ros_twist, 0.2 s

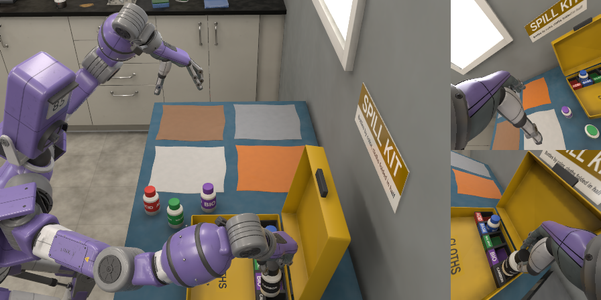R 654 -442 980, -1 1 -100, 93 37 -1, 25, tips 15 25 125, 24 65 126, 6 65 125, -10 44 55. L 534 24 1213, 0 0 -100, -100 0 0, 96, tips 15 12 123, 21 -106 124, 4 -106 125, -13 -107 122. Base. Camera 377 -1040 1838, 21 76 -62, 96 -27 0

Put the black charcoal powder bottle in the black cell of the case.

right_twist: {linear: {x: 0.038, y: -0.031, z: -0.091}, angular: {x: -0.02, y: -0.03, z: -0.08}}
right_gripper: {position: 0.010}
right_thumb: {thumb_x: 0.000, thumb_y: 0.000, thumb_z: 0.000}
right_index: {index_x: 0.000, index_y: 0.000, index_z: 0.000}
right_middle: {middle_x: 0.000, middle_y: 0.000, middle_z: 0.000}
right_ring: {ring_x: 0.000, ring_y: 0.000, ring_z: 0.000}
left_twist: {linear: {x: 0.000, y: 0.000, z: 0.000}, angular: {x: 0.00, y: 0.00, z: 0.00}}
left_gripper: {position: 0.096}
left_thumb: {thumb_x: 0.000, thumb_y: 0.000, thumb_z: 0.000}
left_index: {index_x: 0.000, index_y: 0.000, index_z: 0.000}
left_middle: {middle_x: 0.000, middle_y: 0.000, middle_z: 0.000}
left_ring: {ring_x: 0.000, ring_y: 0.000, ring_z: 0.000}
cmd_vel: {linear: {x: 0.000, y: 0.000}, angular: {z: 0.00}}
